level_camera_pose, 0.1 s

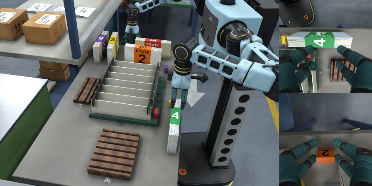R -28 802 1524, 0 100 0, 98 0 -19, 26, tips 19 -21 130, 19 21 130, -19 25 131, -19 -25 131. L 162 629 748, 0 100 0, -17 0 -99, 43, tips 19 30 131, 19 -30 131, -19 -29 131, -19 30 132. Base. Camera 811, 2 62 78, 100 -2 0
R493700631500600500598500481026t500500500i500500500m500500500r500500500 L540657437500600500483500401043t500500500i500500500m500500500r500500500 B500500500

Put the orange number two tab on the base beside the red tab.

R493700631500600500598500481033t500496501i500503502r500501500 Li500499500
